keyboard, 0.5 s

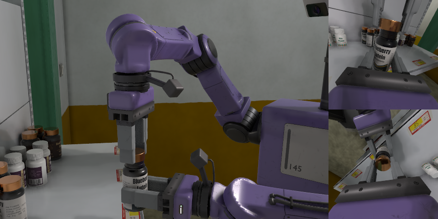R -57 218 582, 0 100 0, -36 0 -93, 40. L -59 295 583, -96 0 27, 27 0 96, 47. Camera 1475, 0 22 97, 100 -1 0

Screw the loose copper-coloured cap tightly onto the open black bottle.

R> d1 f8 s1 e9 x10 L> x8
